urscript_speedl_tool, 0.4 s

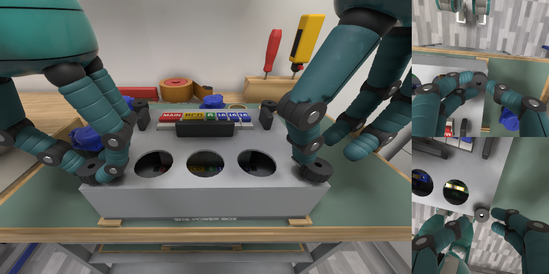R 109 88 107, 0 100 0, 95 0 32, 30, tips 0 -24 145, 12 23 147, -12 23 147. L -115 113 108, 0 100 0, -100 0 -4, 11, tips 0 15 144, 12 -17 146, -12 -9 144. Base. Head 0 37. Camera 216, 0 60 80, 100 0 0

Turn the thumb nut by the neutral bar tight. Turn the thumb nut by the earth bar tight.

speedl(in_tool([0.093, 0.000, -0.024, 0.00, 0.00, -0.59]), a=5) # right
rq_move(141) # right
set_thumb([0.000, -0.032, 0.000]) # right
set_index([0.000, 0.031, 0.001]) # right
set_middle([0.000, 0.033, 0.000]) # right
speedl(in_tool([-0.010, 0.002, 0.002, 0.00, 0.00, 0.00]), a=5) # left
rq_move(225) # left
set_thumb([0.000, 0.060, 0.027]) # left
set_index([0.000, -0.066, 0.027]) # left
set_middle([0.000, -0.027, 0.011]) # left
set_base([0.000, 0.000, 0.000])
set_head([0.00, 0.00])
